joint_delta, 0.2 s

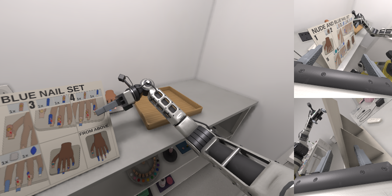R joints 56 7 -36 76 -70 82 -29, 447 90 171, -35 91 -21, 85 21 -49, 60. L joints 77 131 -66 98 -13 86 -74, 231 467 283, 60 -71 -38, -77 -64 0, 110. Torso joints 313. Base. Head -12 30. Camera 128 -19 391, 85 -18 -50, -21 -98 0

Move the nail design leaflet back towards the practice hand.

R499500500501500499500503 B500500500
